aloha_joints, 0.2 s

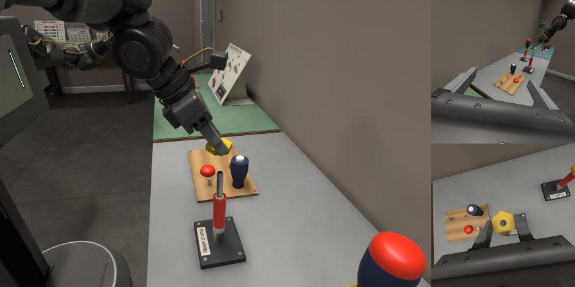R joints 120 35 -109 107 -68 -8 -23, 628 -238 1055, 55 4 -83, 7 -100 0, 45. L joints 12 71 10 121 -40 18 -108, 508 342 1115, 61 -78 -16, -79 -59 -17, 110. Torso joints 677. Camera 564 -638 1286, 13 85 -50, 99 -14 1
[0.217, 1.240, 0.176, 2.109, -0.702, 0.319, -1.889, 1.00, 2.094, 0.610, -1.909, 1.860, -1.187, -0.142, -0.403, 0.41, 0.677]

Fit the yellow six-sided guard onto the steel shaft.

[0.218, 1.241, 0.177, 2.106, -0.703, 0.322, -1.888, 1.00, 2.109, 0.670, -1.943, 1.865, -1.166, -0.135, -0.449, 0.32, 0.676]
